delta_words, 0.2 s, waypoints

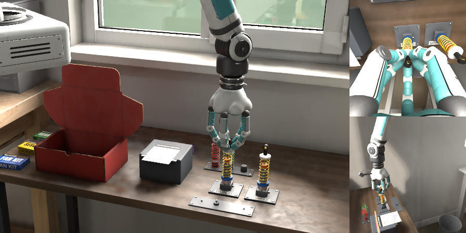R 142 523 1190, 0 100 0, 22 0 -98, 18, tips 0 -17 147, 16 -5 147, 10 14 147, -10 14 146, -16 -5 147. Base. Camera 661, 0 36 93, 100 -1 0

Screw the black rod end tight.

R right 1 ccw 26 open 1t500500499i500500500m501500500r500500500l499499500
